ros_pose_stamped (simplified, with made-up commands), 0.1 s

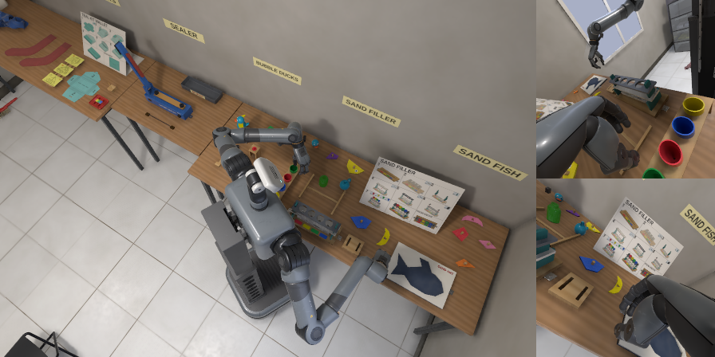R 434 -357 151, -1 0 -100, 92 39 -1, 22, tips 17 27 123, 25 66 125, 6 66 125, -13 40 67. L 392 240 177, -11 2 -99, -4 100 2, 40, tips 17 -19 123, 26 -75 125, 6 -76 124, -13 -40 67. Base. Camera -134 -493 1798, 20 42 -89, 86 -50 -5
right_pose: {position: {x: 0.4335, y: -0.3571, z: 0.1506}, orientation: {x: -0.554, y: -0.832, z: 0.002, w: 0.003}}
right_gripper: {position: 0.0224}
right_thumb: {thumb_x: 0.0166, thumb_y: 0.0273, thumb_z: 0.1235}
right_index: {index_x: 0.0253, index_y: 0.0664, index_z: 0.1246}
right_middle: {middle_x: 0.0056, middle_y: 0.0660, middle_z: 0.1247}
right_ring: {ring_x: -0.0131, ring_y: 0.0403, ring_z: 0.0668}
left_pose: {position: {x: 0.3919, y: 0.2402, z: 0.1769}, orientation: {x: 0.022, y: -0.998, z: -0.010, w: 0.056}}
left_gripper: {position: 0.0403}
left_thumb: {thumb_x: 0.0171, thumb_y: -0.0188, thumb_z: 0.1233}
left_index: {index_x: 0.0261, index_y: -0.0754, index_z: 0.1247}
left_middle: {middle_x: 0.0056, middle_y: -0.0758, middle_z: 0.1243}
left_ring: {ring_x: -0.0131, ring_y: -0.0404, ring_z: 0.0667}
base: {forward: 0.0000, left: 0.0000, turn_left: 0.000}

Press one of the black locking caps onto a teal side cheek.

right_pose: {position: {x: 0.4336, y: -0.3572, z: 0.1506}, orientation: {x: -0.554, y: -0.832, z: 0.003, w: 0.002}}
right_thumb: {thumb_x: 0.0166, thumb_y: 0.0275, thumb_z: 0.1235}
right_index: {index_x: 0.0254, index_y: 0.0664, index_z: 0.1246}
right_middle: {middle_x: 0.0056, middle_y: 0.0661, middle_z: 0.1247}
right_ring: {ring_x: -0.0133, ring_y: 0.0402, ring_z: 0.0669}
left_pose: {position: {x: 0.4036, y: 0.2930, z: 0.1747}, orientation: {x: 0.118, y: -0.992, z: -0.003, w: 0.044}}
left_gripper: {position: 0.0424}
left_thumb: {thumb_x: 0.0171, thumb_y: -0.0173, thumb_z: 0.1233}
left_index: {index_x: 0.0261, index_y: -0.0764, index_z: 0.1247}
left_middle: {middle_x: 0.0056, middle_y: -0.0767, middle_z: 0.1242}
left_ring: {ring_x: -0.0131, ring_y: -0.0402, ring_z: 0.0671}
